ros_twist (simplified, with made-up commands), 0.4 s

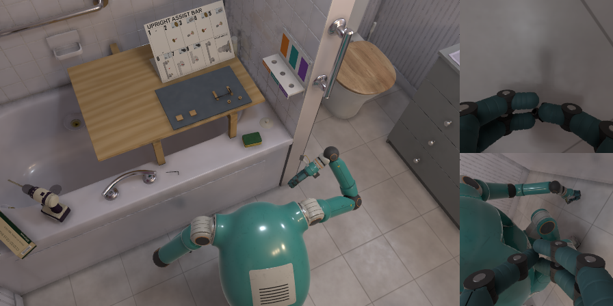R 329 -216 659, -27 80 -54, 54 -34 -77, 0, tips 0 -6 145, 12 5 146, -12 4 146. L 321 299 43, -1 1 -100, -86 51 1, 1, tips 0 11 129, 12 -6 129, -12 -8 130. Base. Camera -455 264 2329, 51 -11 -85, -18 -98 2

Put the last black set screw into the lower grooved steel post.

right_twist: {linear: {x: 0.000, y: 0.000, z: 0.000}, angular: {x: 0.00, y: 0.00, z: 0.00}}
right_gripper: {position: 0.000}
right_thumb: {thumb_x: 0.000, thumb_y: 0.000, thumb_z: 0.000}
right_index: {index_x: 0.000, index_y: 0.000, index_z: 0.000}
right_middle: {middle_x: 0.000, middle_y: 0.000, middle_z: 0.000}
left_twist: {linear: {x: -0.020, y: -0.007, z: 0.101}, angular: {x: 0.00, y: 0.00, z: 0.00}}
left_gripper: {position: 0.000}
left_thumb: {thumb_x: 0.000, thumb_y: 0.000, thumb_z: 0.000}
left_index: {index_x: 0.000, index_y: 0.000, index_z: 0.000}
left_middle: {middle_x: 0.000, middle_y: 0.000, middle_z: 0.000}
cmd_vel: {linear: {x: 0.000, y: 0.000}, angular: {z: 0.000}}
